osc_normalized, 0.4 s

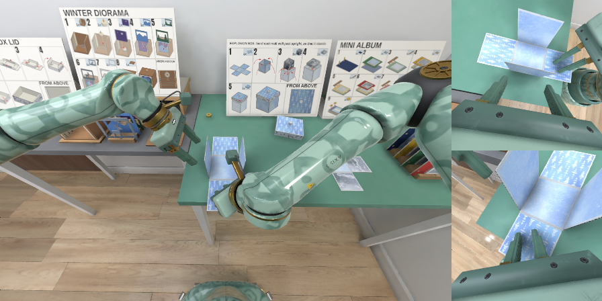R 391 8 857, 46 36 -81, 61 -79 0, 21. L 488 93 928, 0 -51 -86, -100 1 0, 76. Base. Head 0 49. Camera 191 0 1262, 66 0 -75, 0 -100 0

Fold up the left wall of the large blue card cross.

[-0.047, -0.001, 0.115, -0.021, 0.033, -0.088, 0.24, 0.001, -0.027, 0.067, -0.184, 0.000, 0.000, -1.00, 0.000, 0.000, 0.000, 0.000, 0.000]
